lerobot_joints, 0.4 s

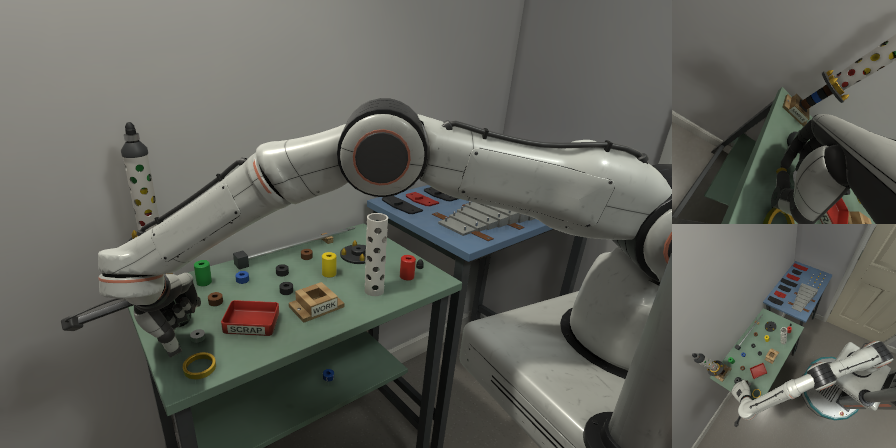R joints -61 70 54 -66 65 66, 541 588 739, 2 -22 -97, 100 2 1, 0, tips 24 52 154, 26 79 157, 9 62 98, -14 58 87, -30 57 79. Torso joints 526. Base. Camera -230 553 1330, 84 -34 -42, -38 -93 0
{"j1.pos": -61.1, "j2.pos": 70.4, "j3.pos": 54.0, "j4.pos": -66.3, "j5.pos": 65.3, "j6.pos": 66.2, "grip.pos": 0, "thumb_x.pos": 24.3, "thumb_y.pos": 51.6, "thumb_z.pos": 154.4, "index_x.pos": 26.1, "index_y.pos": 79.3, "index_z.pos": 156.9, "middle_x.pos": 9.3, "middle_y.pos": 61.8, "middle_z.pos": 97.9, "ring_x.pos": -13.9, "ring_y.pos": 58.1, "ring_z.pos": 87.4, "little_x.pos": -30.4, "little_y.pos": 57.2, "little_z.pos": 78.7, "t1.pos": 525.6, "forward.pos": 0.0, "left.pos": 0.0, "turn_left.pos": 0.0}

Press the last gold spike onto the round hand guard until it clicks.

{"j1.pos": -56.2, "j2.pos": 61.0, "j3.pos": 67.2, "j4.pos": -67.6, "j5.pos": 60.5, "j6.pos": 69.8, "grip.pos": 0, "thumb_x.pos": 25.3, "thumb_y.pos": 59.2, "thumb_z.pos": 151.0, "index_x.pos": 27.1, "index_y.pos": 71.3, "index_z.pos": 153.0, "middle_x.pos": 9.3, "middle_y.pos": 63.1, "middle_z.pos": 93.3, "ring_x.pos": -14.4, "ring_y.pos": 59.3, "ring_z.pos": 83.9, "little_x.pos": -30.5, "little_y.pos": 58.3, "little_z.pos": 76.0, "t1.pos": 525.6, "forward.pos": 0.0, "left.pos": 0.1, "turn_left.pos": 0.0}
